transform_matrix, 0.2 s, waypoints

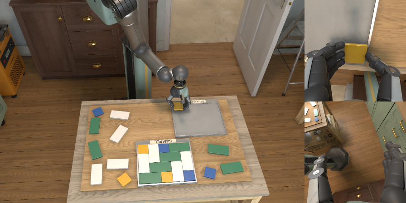R 316 -376 1332, 40 46 -80, 74 -67 -1, 126, tips 0 -75 145, 23 74 147, 0 74 147, -23 74 147. L -65 536 897, -2 1 -100, 87 -48 -2, 45, tips 0 32 144, 23 -31 146, 0 -31 146, -23 -31 147. Base. Camera 597 1315 2063, -36 -56 -75, -84 54 0
right matrix: 0.536 0.744 0.398 0.316 0.589 -0.668 0.455 -0.376 0.605 -0.010 -0.796 1.332; gripper: 0.126; thumb: 0.000 -0.075 0.145; index: 0.023 0.074 0.147; middle: 0.000 0.074 0.147; ring: -0.023 0.074 0.147
left matrix: 0.484 0.875 -0.022 -0.065 0.875 -0.484 0.009 0.536 -0.002 -0.024 -1.000 0.897; gripper: 0.045; thumb: 0.000 0.032 0.144; index: 0.023 -0.031 0.146; middle: 0.000 -0.031 0.146; ring: -0.023 -0.031 0.147
base: 0.000 0.000 0.000

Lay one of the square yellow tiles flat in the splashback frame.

right matrix: 0.536 0.744 0.398 0.316 0.589 -0.668 0.455 -0.376 0.604 -0.009 -0.797 1.332
left matrix: 0.484 0.875 -0.022 -0.064 0.875 -0.484 0.010 0.537 -0.002 -0.023 -1.000 0.891; gripper: 0.030; thumb: 0.000 0.021 0.142; index: 0.023 -0.026 0.146; middle: 0.000 -0.026 0.146; ring: -0.023 -0.025 0.145
